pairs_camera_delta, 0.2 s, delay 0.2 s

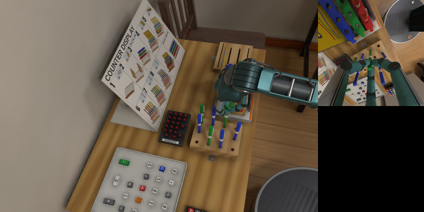R 218 7 920, 11 56 82, 23 79 -57, 7, tips 0 -12 151, 9 5 151, -11 6 151. Base. Camera 936, -11 -56 -82

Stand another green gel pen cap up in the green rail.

position x=-8 y=-48 z=-65 grip=+10 thumb thumb_x=+0 thumb_y=+23 thumb_z=-15 index index_x=-28 index_y=-16 index_z=-23 middle middle_x=+29 middle_y=-17 middle_z=-24
